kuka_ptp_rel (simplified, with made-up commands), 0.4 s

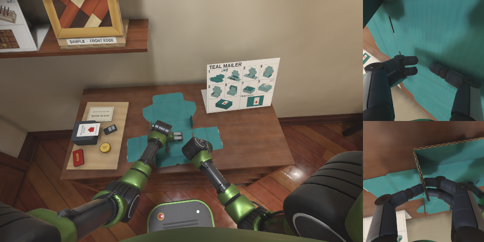R joints -26 -11 97 -37 -86 -55, 424 -125 55, 32 14 -94, -3 99 14, 0, tips 0 -6 128, 12 7 130, -12 10 131. L joints -25 11 66 -10 -69 -60, 513 -31 16, 17 -57 -81, 8 82 -56, 20, tips 0 19 130, 12 -18 130, -12 -18 130. Torso joints 711. Base. Camera 96 -8 960, 49 -6 -87, -11 -99 0

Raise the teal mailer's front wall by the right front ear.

R: PTP_REL {A1 3.82, A2 7.97, A3 -9.93, A4 3.09, A5 -1.69, A6 -6.16}
R: SET_thumb({thumb_x 0.0, thumb_y -1.5, thumb_z 1.0})
R: SET_middle({middle_x 0.0, middle_y -2.3, middle_z -1.8})
L: PTP_REL {A1 -0.01, A2 -0.03, A3 0.08, A4 0.00, A5 -0.04, A6 0.00}
L: GRIP(28.8)
